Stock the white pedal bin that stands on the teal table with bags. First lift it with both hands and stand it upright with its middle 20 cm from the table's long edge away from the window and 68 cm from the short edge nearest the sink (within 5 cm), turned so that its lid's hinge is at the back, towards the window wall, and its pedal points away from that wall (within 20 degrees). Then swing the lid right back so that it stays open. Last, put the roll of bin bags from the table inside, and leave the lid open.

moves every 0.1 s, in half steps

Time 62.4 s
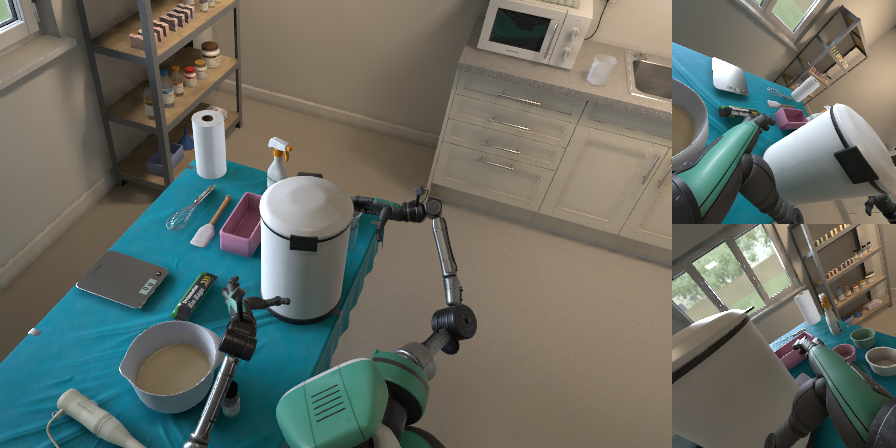C542 R542773551423537448443497582096t515463607i521630607m504631608r487630605l469625583e608800486 L480761473561526575579473445096t515536606i521370607m504370608r487370604l470376585e454791357

R439526519510470490500 L525546583508486494500e519484541
R438516518510472487500 L527546582511486494500e519466535
R442508516508476486500 L525544577513486496500e522464538
R446500515507478484500 L524538570511488497500e527470541
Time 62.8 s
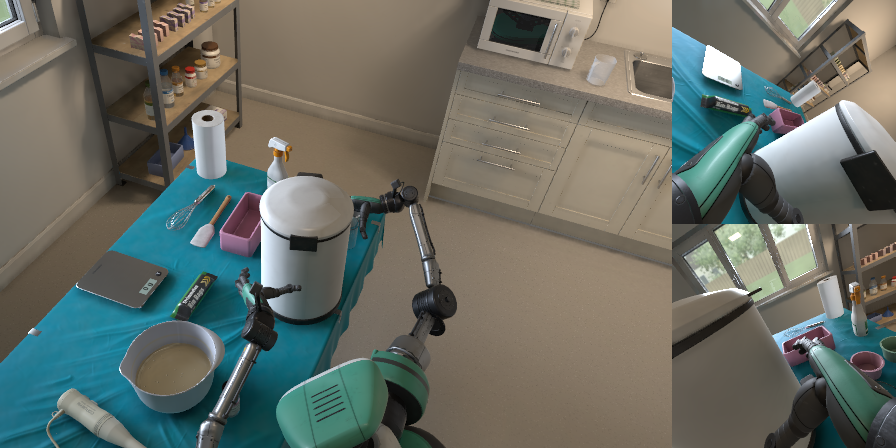C542 R528779555440547435425496566096t515463607i521630607m504631608r487630605l469625583e594794497 L486772494553517583584474452096t515536606i521370607m504370608r487370604l470376585e459786365

R455498512505482486500 L521534562510490496500e529480542
R463496509504484487500 L518526551508492497500e527488538
R475500506503490491500 L512520534506494497500e520494528
R484498502 L507508515e511492514
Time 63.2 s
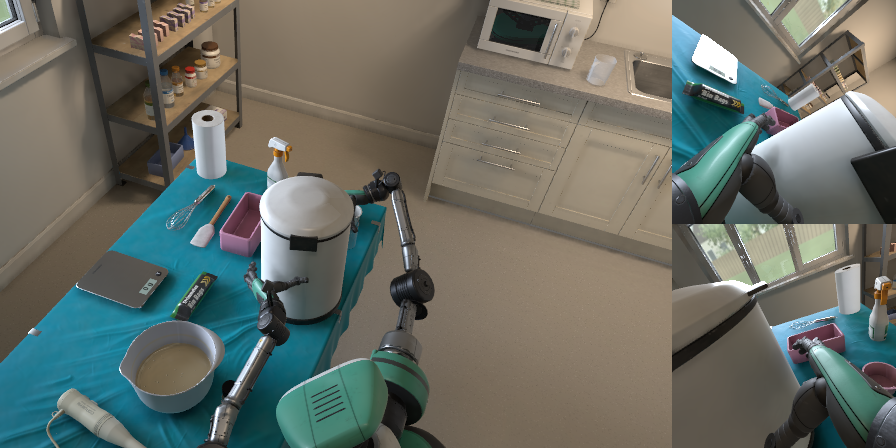C542 R521779557452554430418502557096t515463607i521630607m504631608r487630604l469625583e579787503 L489777504549512587586475455096t515536606i521370607m504370608r487370604l470376585e464783373

Le503498503
R501498499500500500500
hold
hold
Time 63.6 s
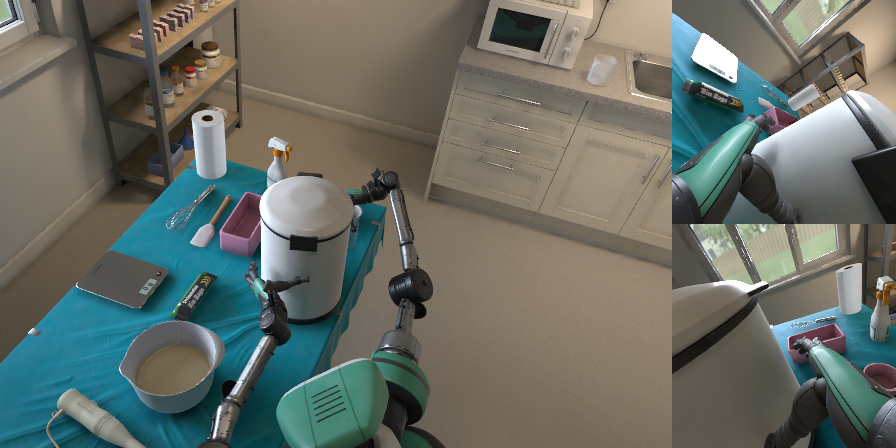C542 R520779557453554430418502557096t515463607i521630607m504631608r487630605l469625583e578787503 L489778505548511587586474456096t515536606i521370607m504370608r487370604l470376585e465782373

hold
hold
R501498499
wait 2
R493500487 L506500517e513486513
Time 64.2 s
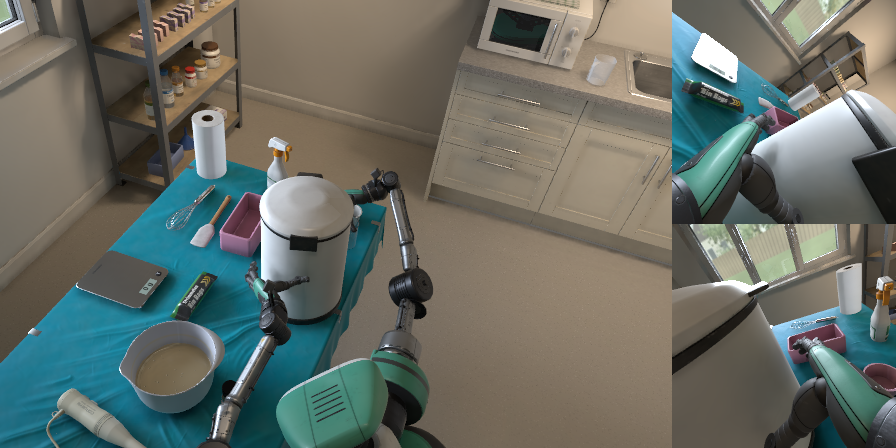C542 R520779557453554430418502557096t515463607i521630607m504631608r487630604l469625583e579787503 L489778506548511587586474456096t515536606i521370607m504370608r487370604l470376585e465782373

R483500478 L512500531e524476524
R481500473 L516498532e527480527
R483500475500498500500t500503502i500497502m500497502r500498502l501497503 L516500527t500498503i500505504m500502503r500502503l501503504e523492522
R484500473t500505504i500495504m500495504r500495504l502496505 L516498521t500496505i500507505m500505504r500505505l502505506
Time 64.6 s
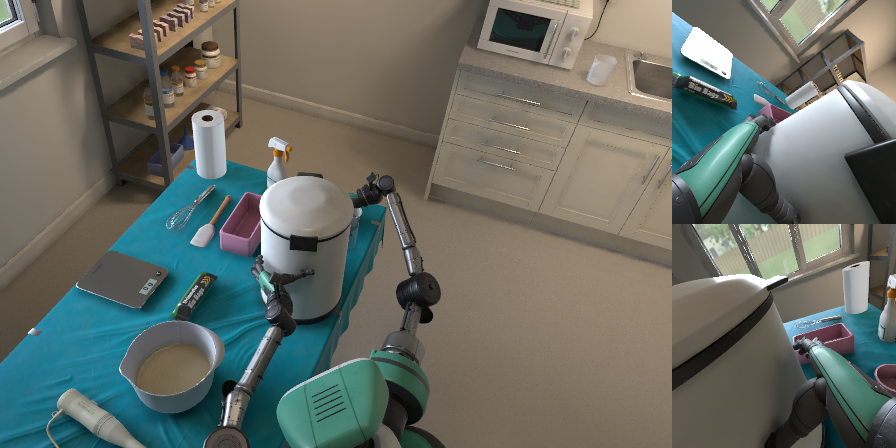C542 R516779551454555430417502556096t514464607i521628608m504629609r487629606l470623585e584789501 L492778512548511587586474456096t515535608i521372609m504371610r487371606l470379588e470779378

R486500475500498500500t500504504i500496504m500495504r500495504 L517500517500502500500i500507505m500505504l502505505
R483500475t502505505i501501500m500496504r500496504l501498503 L520498514t500500499i500506505m500506505r500505504l501505505
R480502475500496500500t504501501i502498502m501500500r500496504l501497504 L524500515501504499500t501501498r500505504l500504504
R481504476t505505503i502494503m501498500 Lt501498501i501503502m501502501r500501500l500500501
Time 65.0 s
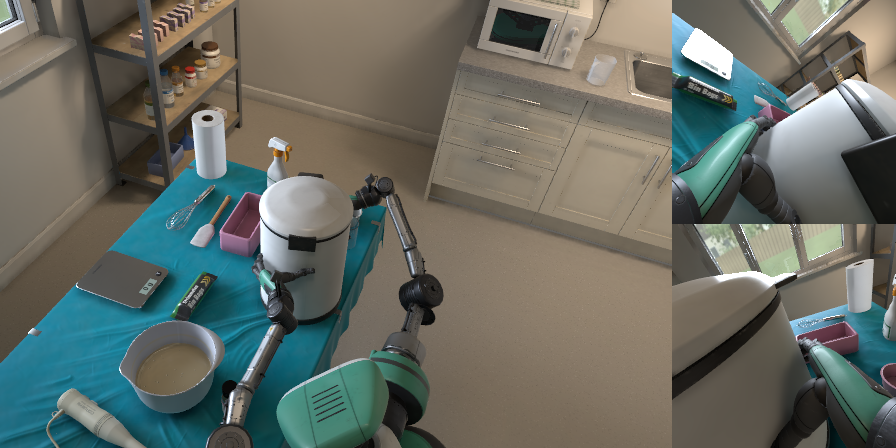C542 R515778549454554429417502556096t510465608i518633605m502629611r487624610l471620589e586790501 L492778513547511588587474457096t514536607i520372610m503370611r487373608l472384593e471779380

Ri503493505 Lt501493505i501506503m501504501r501503501
Rm502496502 Ll500498498
L526500514r500502501
hold
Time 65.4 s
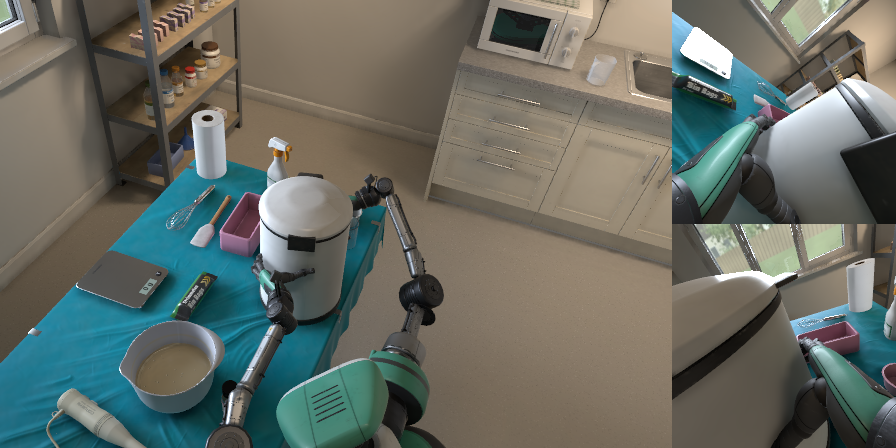C542 R515778549454554429417502555096t509465607i518633604m502629609r487623611l472617592e586790501 L492778513547511587586474456096t513535607i521371609m504369609r487371607l472384593e471779379

R481500479 L527498515
R478496473 L529494517503506500500
R476488471 L530486515
R474478469 L530474515r501502501
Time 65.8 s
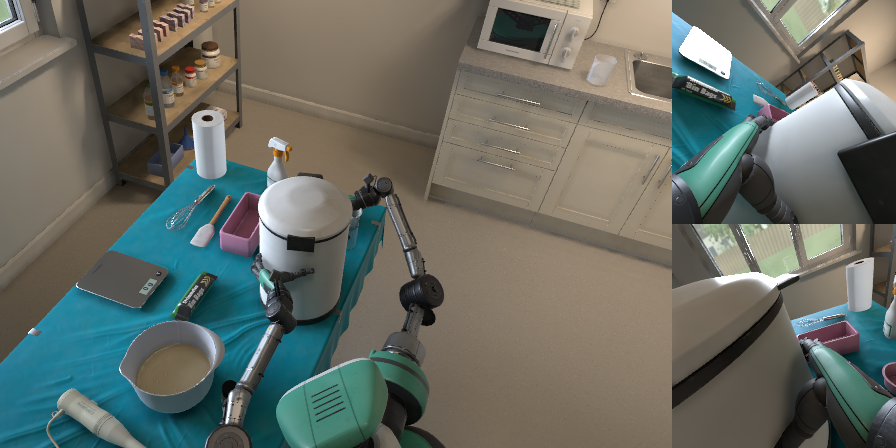C542 R515778548454554429417503556096t506465607i516633604m500630609r486624611l472617592e586790500 L492777513548510587586474456096t511535607i519370608m502369608r486370606l472384593e471779379

R474466466504496504500 L530462512e523468511
R475454465 L531454511e527454510
R480444463 L533446507i503509506r502502501e527458510
R483446463507494504500 L535448507506506503500e526472514
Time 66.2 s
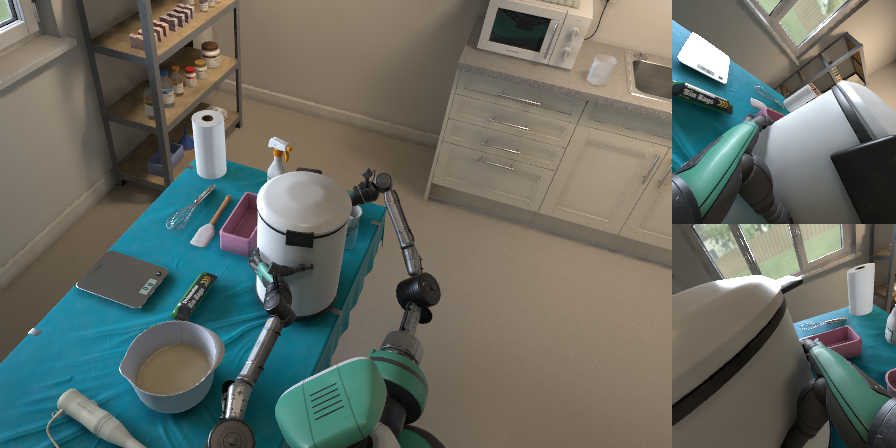C542 R513773548453553429418503557096t498466606i514634603m499631608r485625610l472617592e584789501 L491771513548511587586474456096t504534607i518369607m501366607r486368604l472384593e472772378

R483448466509494506500 L534452508
R483450469507494507500 L533454509504506504500r501502501
R483450469 L534454511504506504500e530474512
R484452468e490490502 L535458509506506503500e530466512
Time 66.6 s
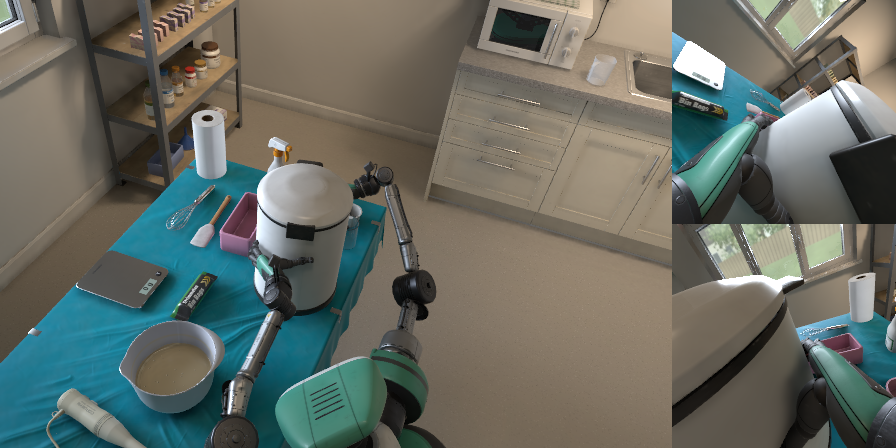C542 R512766547453553430417500556096t498466606i514634603m499631608r485625610l472617592e582787502 L491764513547511587587477456096t504535607i517368606m501366606r487368604l472384593e474767378

R487462468507496504500e493498502 L535468509e527476512
hold
hold
L534488511
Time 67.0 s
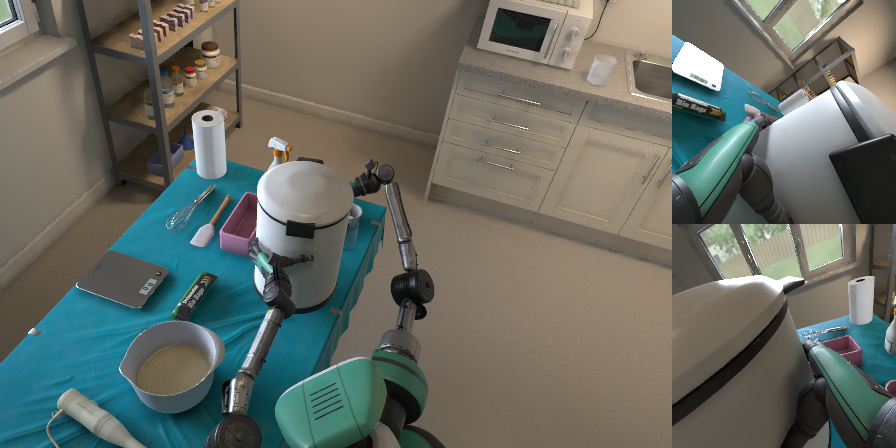C542 R512763547452554431418500557096t498466606i514634603m499631608r485625610l472617592e580787502 L491761513548510587586477455096t504535606i517368606m501366606r487368603l472383593e475764377

R485480466 L535486507
R485478458506500503500 L528484502504512501500
R482478446504506501500 L518482498503518500500
R479478435504512501500 L510480493503522500500
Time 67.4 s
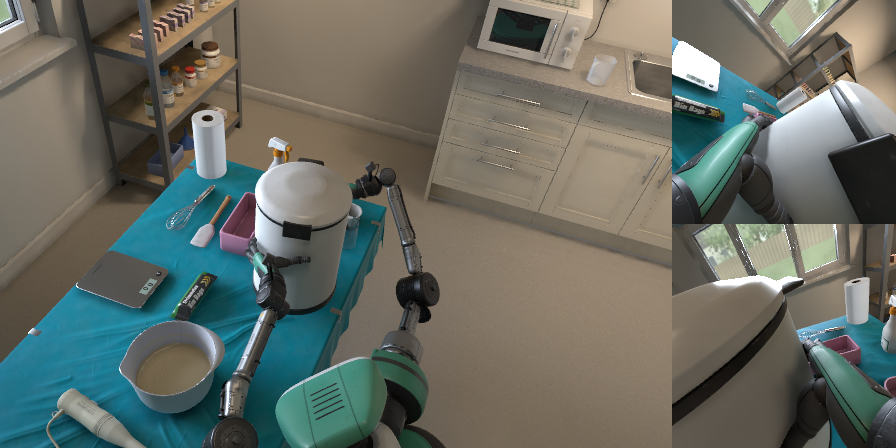C542 R512762545449554433420499560096t498466606i514634603m499631608r485625610l472617592e584788501 L489761511551510585585477452096t504535606i517368606m501365606r487368603l472383593e473765375

R476478427503516503500 L504478487504526501500
R475480420504520504500 L500478483504528501500e486514495
R475484417504522501500 L497480483506528500500e486530500
R475486414504524501500 L497484483504530501500e487546507
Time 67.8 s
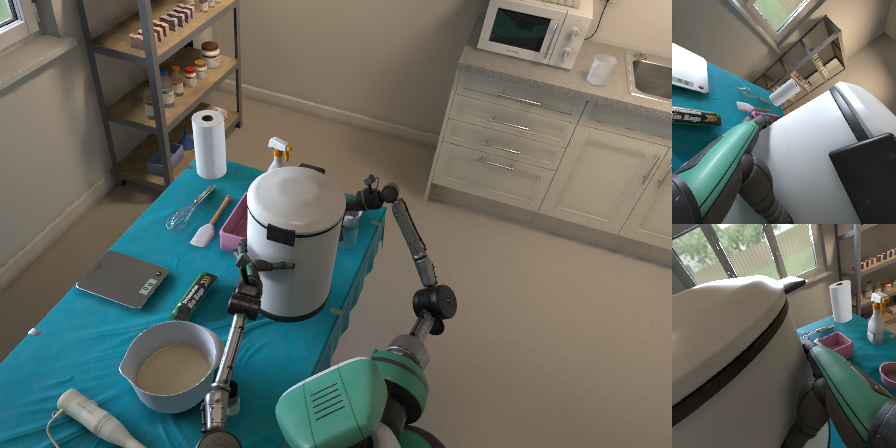C542 R510761535439554442431500572096t498467606i514634603m499631608r485625610l472617592e596794496 L482759506565510576575477438096t504535606i517368606m501365606r487368603l472383593e467769371

R473488413504524501500 L497490483501530501500e493552516
R472490411503524503500 L500490483501532501500e503544520
R472490411503524503500 L503492483501532501500e512530525
R472494414504526501500 L505494483501532501500e519516527
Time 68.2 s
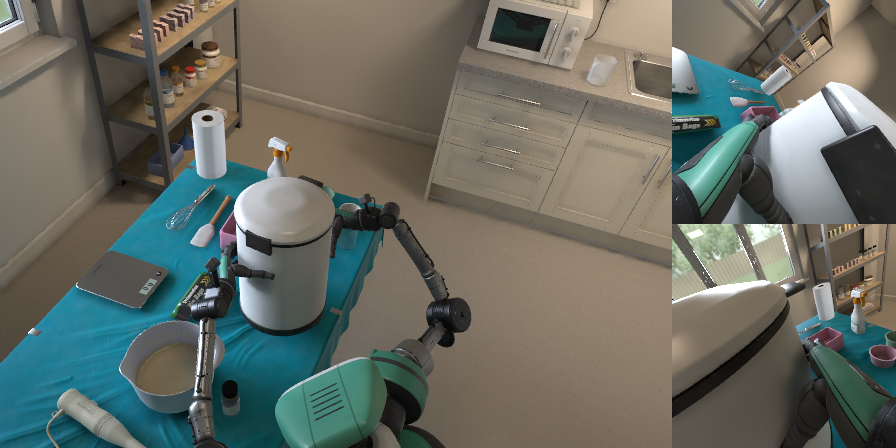C542 R507762523428553455447500585096t498467606i513634603m499631608r485625610l472617592e606797489 L474761500579511560561477424096t503535606i518368606m501366607r487369604l472383593e464779372

R472498417506524503500 L507500484500532500500e526506531
R472510423504522501500 L511508489500530500500e530500532
R472516431501520501500 L518514490500526500500e526494531
R475522448500512500500 L527518495499518499500e519496521
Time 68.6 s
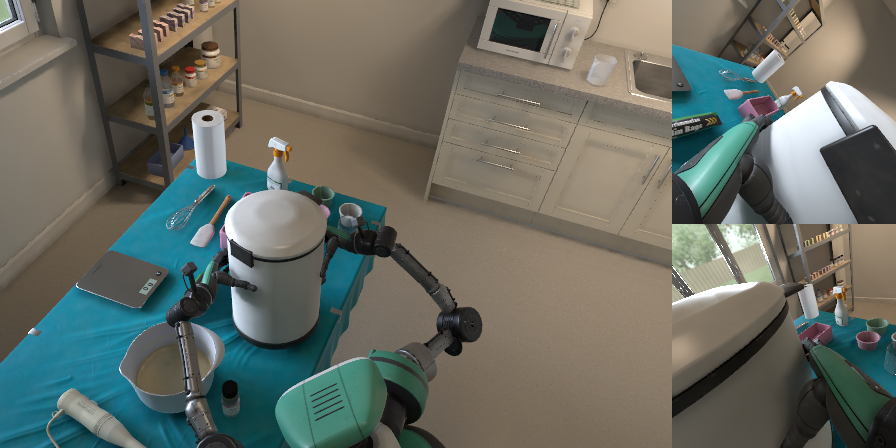C542 R504767510421553470465501594096t498467606i514634603m500631608r486625610l472617592e612799483 L467766494590510543544477413096t503535606i518368606m502366607r487369604l472383593e468781377

R481526465500504500500e506504494 L537520500496512499500e510500510
R484522476500500500500 L544520506e503504503
R486516480 L545514508
R484504482 L545502508
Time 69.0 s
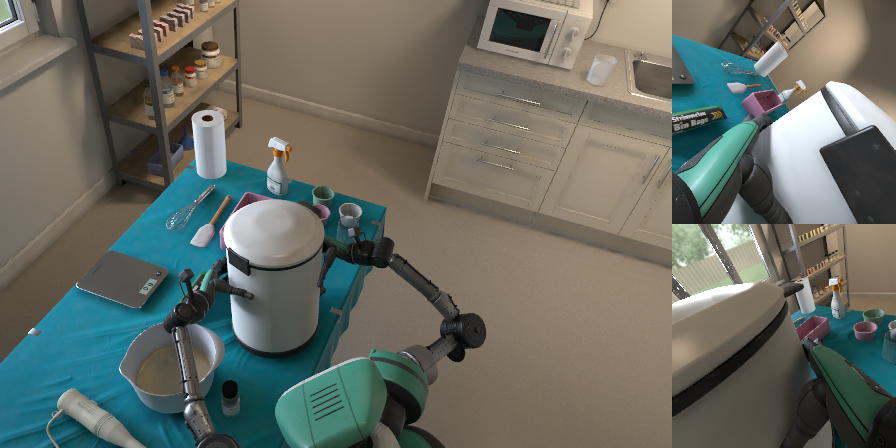C542 R504774509420553471467503594096t498467606i514634603m500631608r486625610l472617592e615801479 L467772494591510541542475413096t503535606i518368606m502366607r487369604l472383593e468783377

Le506510508
Le510516513
Rt513504505i506491507m503494504 Lt510496505i502508506m502507504e511516514
R489502486501498499500t513502504i506492506m503495503r502498500l499503497 L537498505t504498502i501503503m501503502r500501500
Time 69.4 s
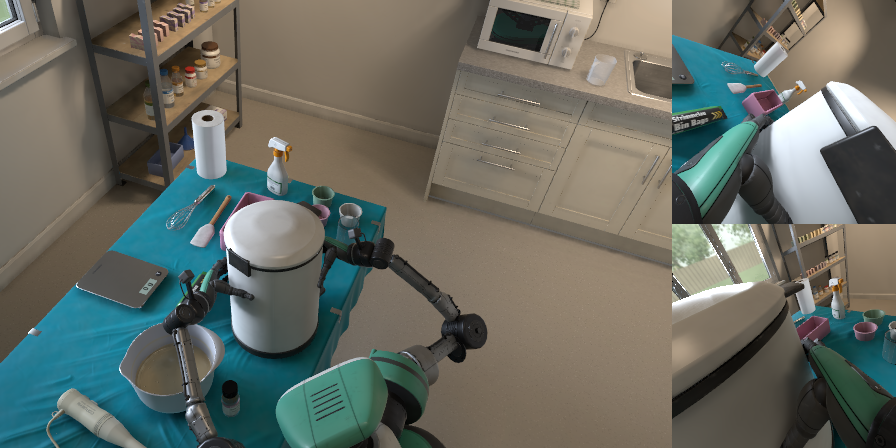C542 R504774509420553471467502594096t497467606i514634603m500632608r486625610l472617592e615801479 L467773493591510541542475413096t503534607i518368606m502366607r487369604l472383593e468786378

R494516489t513500502i506494505m503497501r502502497l499504496 L527514504497504500500t500500499i500500499m499500500r499500500
R507518496500500497500t513498500i506495504m503498500r501503496l498506493 L504518499497500500500t501501498i499499499m499500500r499500500
R521512510t513497500i504495504m503499500r500505496 L479516493
R538508518t513498499i503494504m502499500r500504497l499504495 L456512485499498499500i499500500r500501501
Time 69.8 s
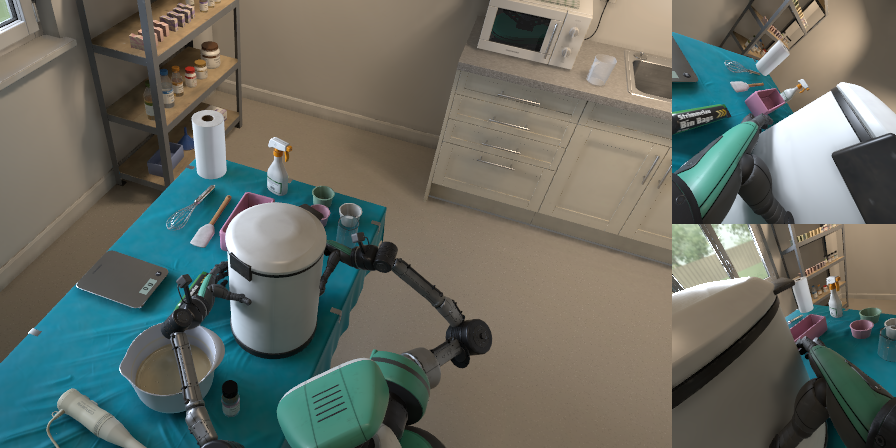C542 R506777509421554471467502594096t509464606i520632605m503630608r487629606l470622587e618802475 L465776492591511540542475413096t503535605i518366605m502365606r487368603l472383593e468788378

R554504522t509499500i502496503m501500500 L444506474t502501501i501500500m501501501l500498498
R543504522500492500500t504500500i501500501 L461502471501492504500t507501501i502502501m501503501l499495494
R516504524500484500500i500501500 L491502472502484510500t508501501i502503501m502503501l497491490
R496504527499478499500t499500500 L508504472502480510500t507500501i502503502m501503501l498493492
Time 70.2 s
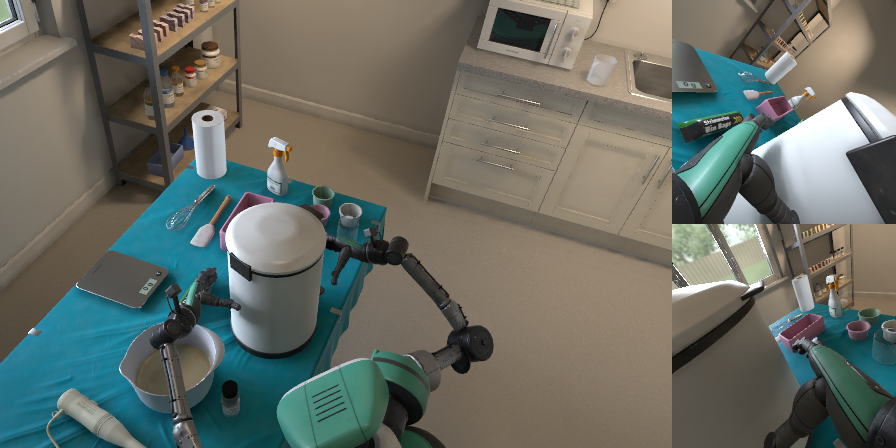C542 R514779514423554467462502592096t516464606i522630607m504630608r487631605l470624584e619806472 L458777487588513546548477416096t509536606i520369606m503368607r487369604l471379589e462791371

R491500533500474497500t499500500 L517502466503476511500t505500500
R489498537500468497500e461494551 L522498463504470515500
R485498538499466499500 L531496460504468518500t502500500e463470409
R481498537497466497500 L536496463503470517500m501500500e476438418
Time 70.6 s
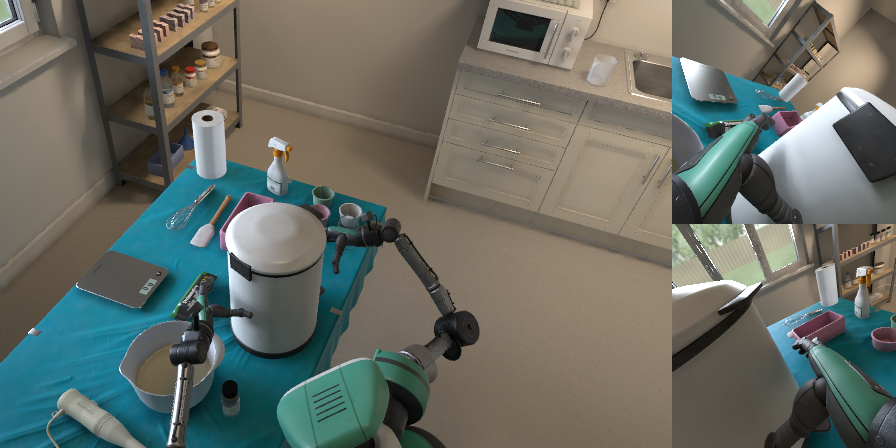C542 R512779521433555450442504581096t515464606i521630607m504630608r487631605l470624584e611804483 L461778481573521565568485428096t514536606i521370607m503369608r487369604l469375584e452790351

R478500534499468496500 L535500467500472514500e489418434
R476496530500470497500 L535496473499474513500e501424456
R476498527501472499500 L538500475497474514500e501468476
R472496526501470499500 L541498478497470514500e498502493
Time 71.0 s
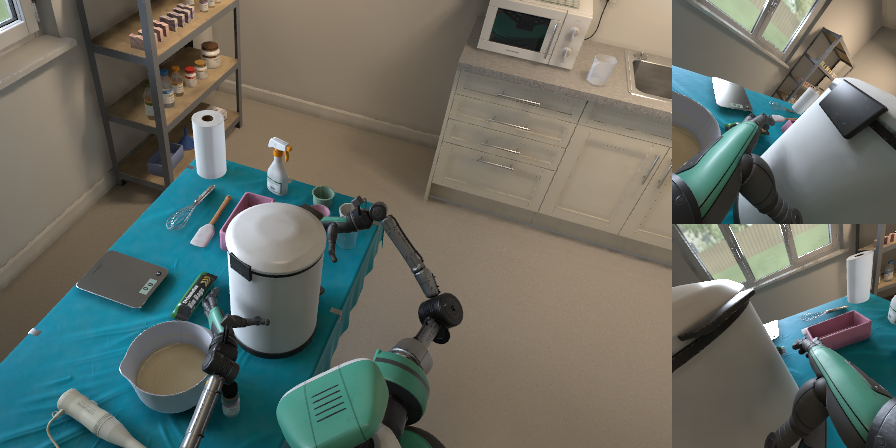C542 R507779527448556435425506566096t515464606i521630607m504630608r487631605l470624584e600799493 L467779475555529578583493444096t515536606i521370607m504369608r487369604l469375584e451777340

R466498523500468497500 L539496483497468514500
R463498520500466497500 L539496485496466516500
R463498517501468496500 L541496490495466517500
R462498513501468496500 L544494495495466517500e518468545
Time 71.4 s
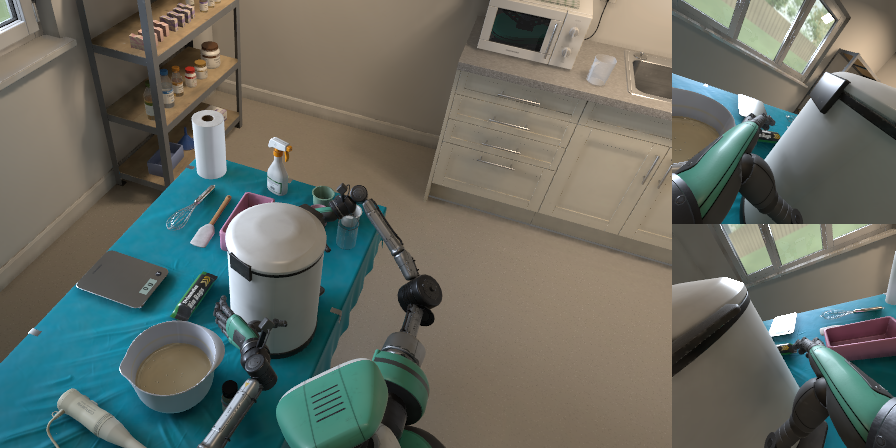C542 R500779531468557425411509545096t515464606i521630607m504630608r487631605l470624584e585791501 L474779472530536588594503467096t515536606i521370607m504369608r487369604l469375584e452777344

R463496509501468499500 L541496498495466514500e523460551
R465496505501470499500 L538498501493468513500e529460556
R469498503500476497500 L534498502492472511500e533464558
R473498502500480497500 L528498502493478510500e529478551
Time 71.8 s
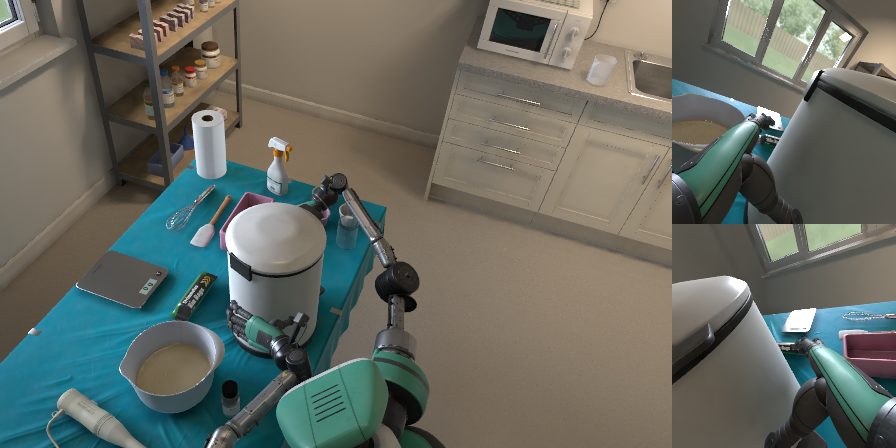C542 R492779533488558419403511523096t515464606i521630607m504630608r487631605l470624584e569784505 L482779472503542591599512491096t515536606i521370607m504369608r487369604l469375584e458769355

R483498500501486499500 L521498501496484507500e519496538
R490500499501492499500 L510500501
hold
R501496499
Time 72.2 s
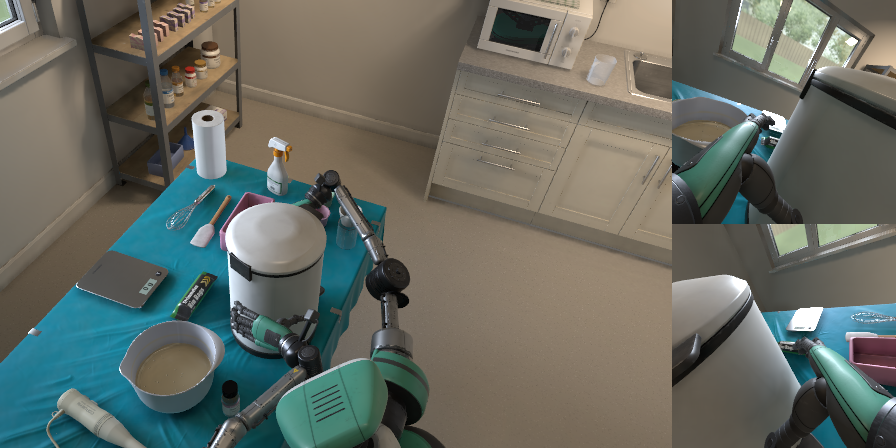C542 R491779532492558419402511517096t515464606i521630607m504630608r487631605l470624584e562782505 L484779472498543590599514496096t515536606i521370607m504369608r487369604l469375584e460768360

hold
R500498492 L500500508e504494504
R495500476500502500500 L495500526499502499500e511480508
R494500466501502499500 L495500537499504499500e517478514
